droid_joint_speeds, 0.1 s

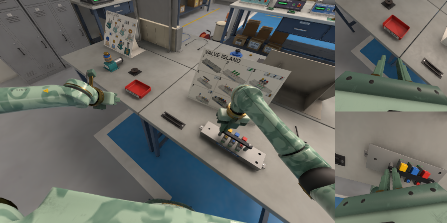R joints 43 28 -41 97 97 -136 -89, 470 -202 90, -1 1 -100, 2 -100 -1, 8. L joints 87 71 -102 123 53 -65 -90, 502 320 176, 64 1 -77, 0 -100 -1, 30. Torso joints 350. Base. Camera 136 12 600, 61 9 -78, 15 -99 0

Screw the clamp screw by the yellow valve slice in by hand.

[0.11, 0.07, -0.20, 0.02, 0.00, 0.10, 2.23, 1.00, 0.00, 0.01, 0.00, 0.01, 0.00, 0.00, 0.00, 0.72, -0.001, 0.000, 0.000, 0.00]
